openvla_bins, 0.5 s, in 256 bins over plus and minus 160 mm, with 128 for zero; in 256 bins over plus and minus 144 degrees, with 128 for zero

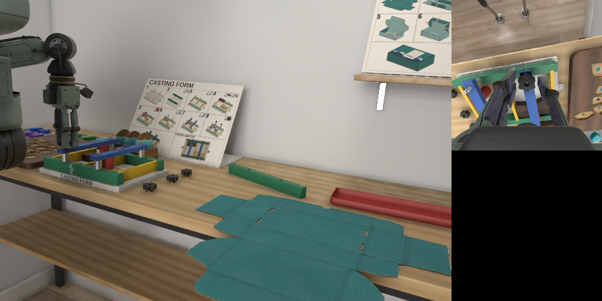R -443 -30 1022, -6 98 21, -78 -18 59, 42. Base. Camera 1173, 6 -97 -22

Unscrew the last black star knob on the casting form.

128 128 128 128 120 126 4 128 128 128
